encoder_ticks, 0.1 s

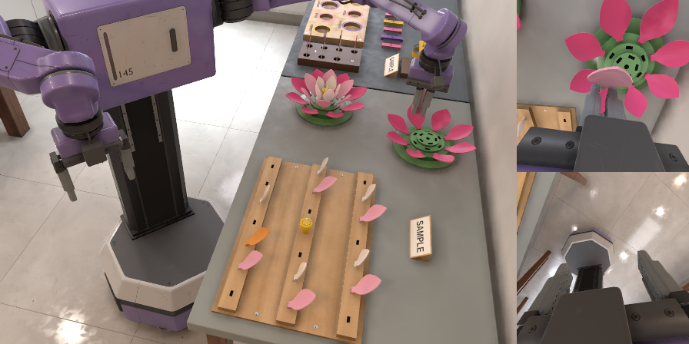R joints 152 48 41 119 -28 -92 77, 421 -212 234, 0 0 -100, 0 -100 0, 94. L joints 107 85 73 86 -53 -109 164, 458 558 126, 1 -2 -100, 78 63 -1, 11. Torso joints 698. Base. Camera 1067 -276 840, -61 37 -70, 51 86 1
3774,2592,2515,3400,1728,1001,2925,94,3264,3019,2880,3021,1450,807,3917,11,698,0,0,2048

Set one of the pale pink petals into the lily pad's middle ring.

3774,2592,2515,3399,1728,1001,2925,94,3222,2976,2844,2880,1427,900,3838,7,698,0,0,2048
